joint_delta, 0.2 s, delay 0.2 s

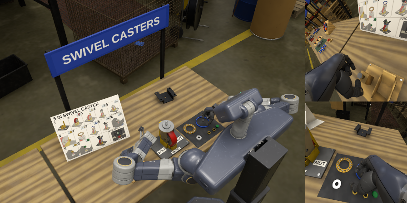R joints 95 83 -112 124 65 -41 57, 374 -245 103, -7 45 -89, 97 -18 -16, 17, tips 15 25 124, 15 69 125, 6 43 74, -10 40 66, -21 39 59. L joints 55 101 -113 114 59 -82 124, 440 308 118, -1 -3 -100, -53 -85 3, 18, tips 16 -23 106, 17 -69 107, 6 -43 74, -10 -40 65, -21 -39 59. Torso joints 573. Base. Camera -301 733 1472, 54 -44 -72, -63 -77 -1

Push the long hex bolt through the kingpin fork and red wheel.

R538579406508459622211502t500498500i500501500m500500501r500500501l500500501 L488483467498461503522501t501500500i500499500m500500501r500500501l500500501 T499 B500500500
